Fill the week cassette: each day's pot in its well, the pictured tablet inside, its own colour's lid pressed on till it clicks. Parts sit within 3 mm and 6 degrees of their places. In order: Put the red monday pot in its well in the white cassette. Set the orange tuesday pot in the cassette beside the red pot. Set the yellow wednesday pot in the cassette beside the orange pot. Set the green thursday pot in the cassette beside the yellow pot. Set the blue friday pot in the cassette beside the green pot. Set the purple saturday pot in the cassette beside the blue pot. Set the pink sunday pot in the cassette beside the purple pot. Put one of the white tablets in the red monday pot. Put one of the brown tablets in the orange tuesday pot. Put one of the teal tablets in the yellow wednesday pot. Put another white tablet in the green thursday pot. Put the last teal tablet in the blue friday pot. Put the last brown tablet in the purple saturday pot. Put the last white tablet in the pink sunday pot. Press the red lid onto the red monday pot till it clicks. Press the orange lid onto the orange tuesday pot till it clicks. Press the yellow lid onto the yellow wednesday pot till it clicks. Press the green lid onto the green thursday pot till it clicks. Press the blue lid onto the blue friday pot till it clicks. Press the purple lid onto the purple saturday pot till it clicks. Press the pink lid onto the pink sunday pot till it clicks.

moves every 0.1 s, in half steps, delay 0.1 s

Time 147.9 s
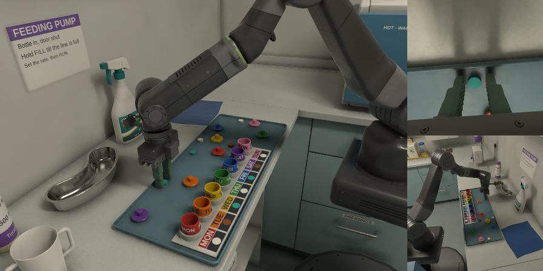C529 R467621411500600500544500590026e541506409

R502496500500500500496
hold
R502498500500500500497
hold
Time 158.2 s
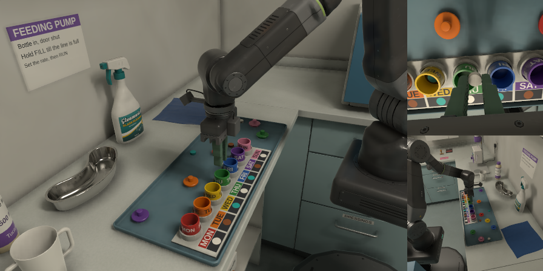C529 R504607408500600501544500590016e571484411

R507504484
hold
hold
hold
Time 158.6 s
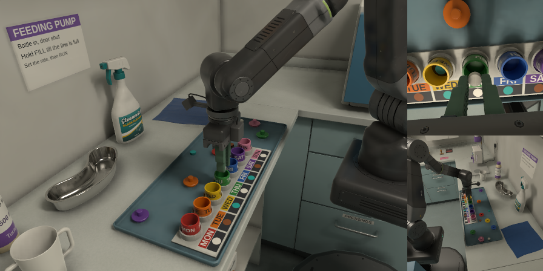C529 R505608405500600500544500590016e571484409

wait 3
R500498502
hold
R502500502
hold
R502500502
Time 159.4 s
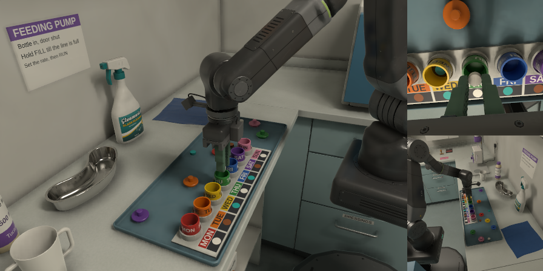C529 R505608405500600500544500590016e571484409

R502510502
R502520502
R502520500
R502514500500500500505
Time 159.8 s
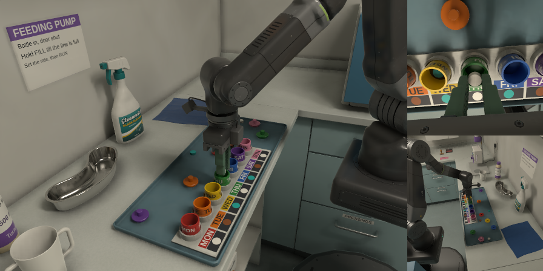C529 R505611405500600500544500590016e570485409

hold
hold
hold
hold
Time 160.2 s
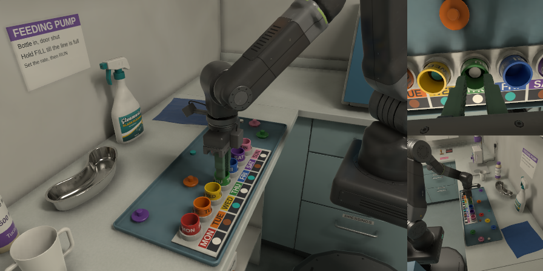C529 R505612405500600500544500590021e568486408

hold
hold
hold
hold
R498490508
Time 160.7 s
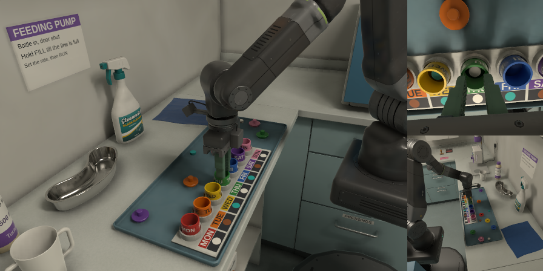C529 R505612405500600500544500590021e568486408

R493482518500500500506
R482482541
R469490564
R460500582
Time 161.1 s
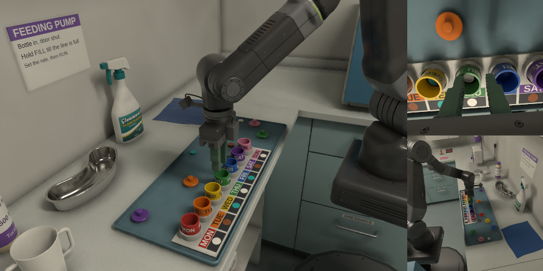C529 R502609411500600500544500590027e569485411

R457508592
R455512595
R455514595
R459516586
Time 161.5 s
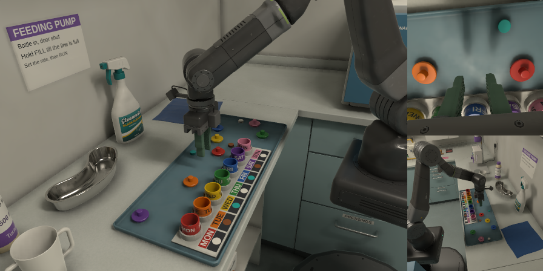C529 R492611431501600500544500590027e561489419

R466516576
R477514551
R488512531
R497506512
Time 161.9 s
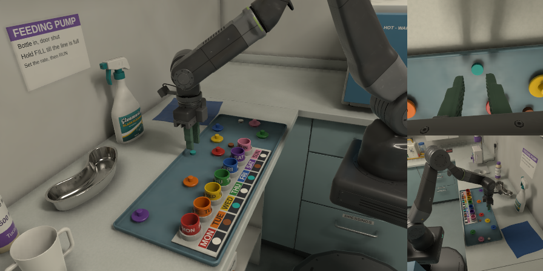C529 R485615445501600500544500590027e553495426

hold
R502498500
hold
R502502500
R502514500
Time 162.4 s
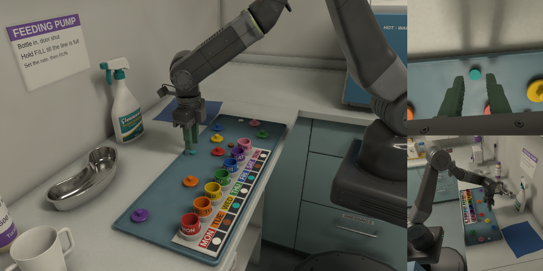C529 R485615446500600500544500590027e552495427

R504526500500500502500
R504526500
R504518500
R502508500
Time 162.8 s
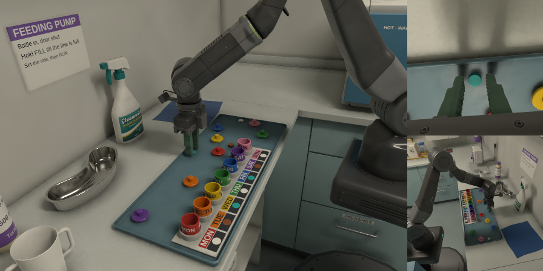C529 R485620445500600500544500590027e549497427

R502502500
hold
R502498502500500500497
R502498502500500500496
hold
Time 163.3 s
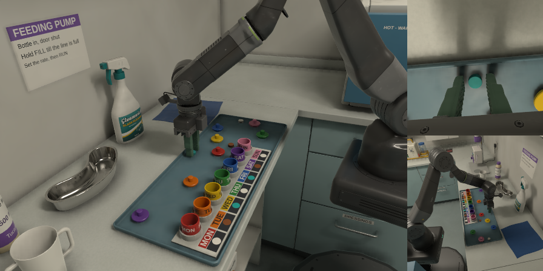C529 R485621445500600500544500590027e549498427

hold
R504498500500500500497
hold
R502498500500500500497
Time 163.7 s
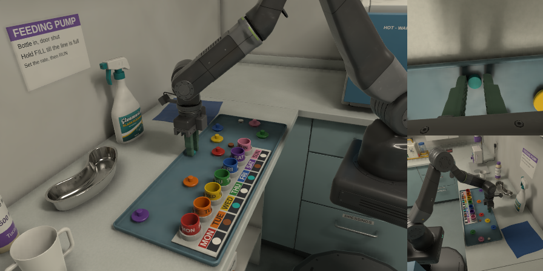C529 R485621446500600500544500590020e549498427

hold
R502498500500500500497
hold
hold
hold
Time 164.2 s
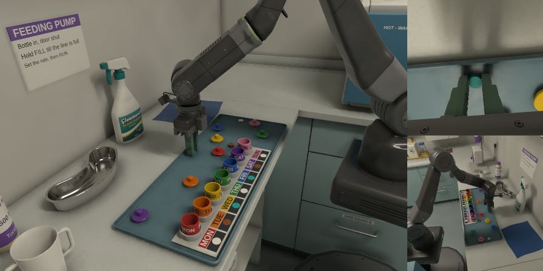C529 R485621445500600500544500590016e549498427

R504488500
R508476496500500500496
R521464481500500500509
R536456466
R551458449
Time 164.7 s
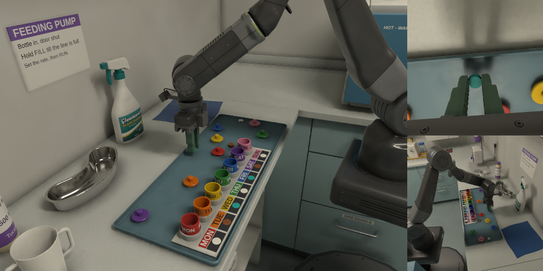C529 R487617444500600500544500590016e552495426

R561464437
R566472430
R568478430
R563484437
